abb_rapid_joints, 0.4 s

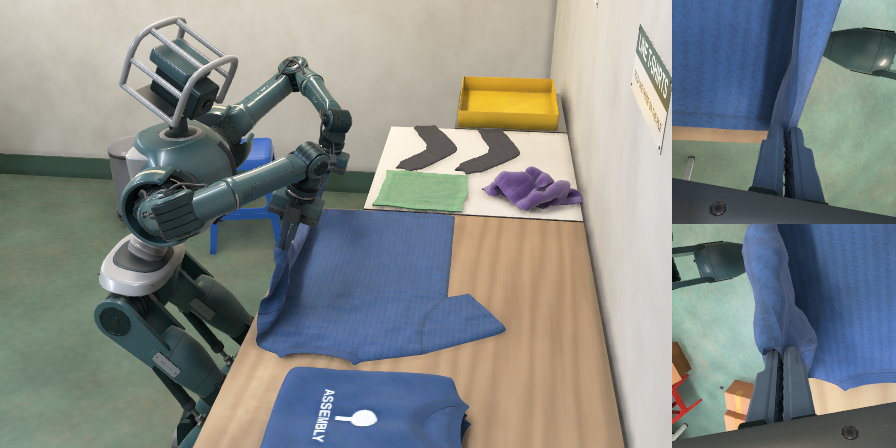R joints 131 55 -113 107 -50 106 -39, 344 -261 981, -32 1 -95, 95 0 -32, 3. L joints 127 56 -121 123 -59 88 -32, 316 229 881, -27 -1 -96, -96 0 27, 4. Torso joints 248. Base. Camera 756 -1795 1836, -17 87 -46, 98 18 -2
T_ROB_R: MoveAbsJ [131.4,55.4,-113.0,107.4,-50.3,106.5,-38.6], vmax, fine, tool0;
T_ROB_R: g_MoveTo 2.8;
T_ROB_L: MoveAbsJ [127.0,56.0,-121.4,122.6,-59.1,87.9,-31.8], vmax, fine, tool0;
T_ROB_L: g_MoveTo 4.1;
Set_torso [247.9];
Set_base [0.0,0.0,0.0];

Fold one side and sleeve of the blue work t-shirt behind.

T_ROB_R: MoveAbsJ [126.7,49.5,-113.4,96.9,-51.2,107.6,-44.2], vmax, fine, tool0;
T_ROB_R: g_MoveTo 0.6;
T_ROB_L: MoveAbsJ [124.1,53.3,-121.5,116.4,-56.4,89.9,-35.7], vmax, fine, tool0;
T_ROB_L: g_MoveTo 0.0;
Set_base [0.1,-0.1,0.0];
